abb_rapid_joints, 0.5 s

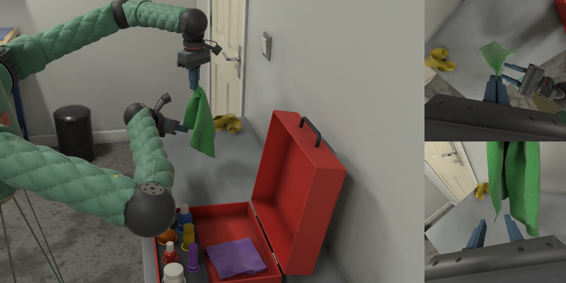R joints 79 33 -90 129 -157 60 -109, 676 112 143, 67 57 -47, 65 -76 0, 40. L joints 105 40 -90 107 103 -96 17, 729 123 287, 0 0 -100, -77 -64 0, 2. Torso joints 602. Base. Camera 532 -1376 831, 15 88 -45, 99 -17 1
T_ROB_R: MoveAbsJ [79.2,33.3,-89.8,128.5,-157.3,60.1,-109.4], vmax, fine, tool0;
T_ROB_R: g_MoveTo 40.3;
T_ROB_L: MoveAbsJ [104.9,40.5,-90.2,107.1,103.1,-95.6,17.1], vmax, fine, tool0;
T_ROB_L: g_MoveTo 2.3;
Set_torso [602.3];
Set_base [0.0,0.0,0.0];

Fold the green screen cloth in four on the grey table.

T_ROB_R: MoveAbsJ [78.8,31.1,-90.7,124.7,-158.3,58.2,-109.4], vmax, fine, tool0;
T_ROB_L: MoveAbsJ [105.0,40.5,-90.1,107.1,103.2,-95.7,17.2], vmax, fine, tool0;
T_ROB_L: g_MoveTo 2.6;
Set_torso [601.4];
Set_base [0.1,0.1,0.0];
